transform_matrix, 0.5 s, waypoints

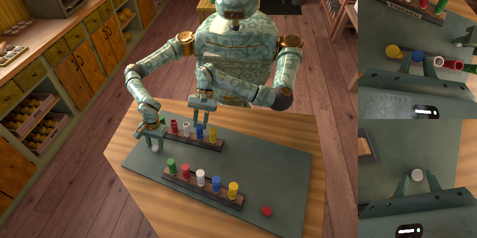R 616 -254 32, 18 -1 -98, -7 -100 0, 46. L 526 -73 115, 53 -4 -84, -6 -100 0, 29. Base. Camera 1092 89 808, -62 -27 -74, -29 95 -11
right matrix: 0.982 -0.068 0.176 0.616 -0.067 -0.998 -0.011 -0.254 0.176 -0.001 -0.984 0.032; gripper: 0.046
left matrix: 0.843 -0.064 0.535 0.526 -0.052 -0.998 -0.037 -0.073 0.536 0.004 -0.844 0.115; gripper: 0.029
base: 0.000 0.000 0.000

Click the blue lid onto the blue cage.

right matrix: 0.983 -0.068 0.173 0.619 -0.067 -0.998 -0.011 -0.254 0.173 -0.001 -0.985 0.030
left matrix: 0.858 -0.063 0.509 0.528 -0.056 -0.998 -0.028 -0.073 0.510 -0.004 -0.860 0.109; gripper: 0.018
